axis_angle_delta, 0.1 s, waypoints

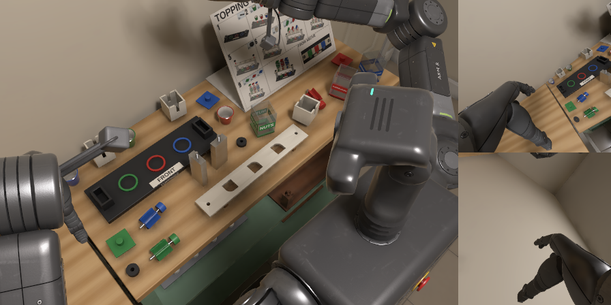R 574 -55 492, 98 18 0, -17 91 38, 96, tips 15 -12 123, 24 105 124, 6 106 125, -10 40 67, -21 39 60. L 330 356 412, 0 0 -100, -100 0 0, 96, tips 15 12 123, 24 -105 124, 6 -106 125, -10 -40 66, -22 -39 60. Base. Camera -15 331 905, 43 -36 -83, -65 -76 -1

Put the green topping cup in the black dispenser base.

right position: -0.2 -4.1 -5.5; rotation: 0.38 0.88 -0.28 29.1; thumb: 0.0 0.0 0.0; index: 0.0 0.0 0.0; middle: -0.1 0.0 0.0; ring: 0.0 0.0 0.0; little: 0.0 0.0 0.0
left position: -0.1 0.1 0.0; rotation: -0.79 -0.49 0.36 0.2; thumb: 0.0 0.0 0.0; index: -0.1 0.0 0.0; middle: 0.0 0.0 0.0; ring: 0.0 0.0 0.1; little: 0.1 0.0 0.1
base: 0.0 0.1 0.0
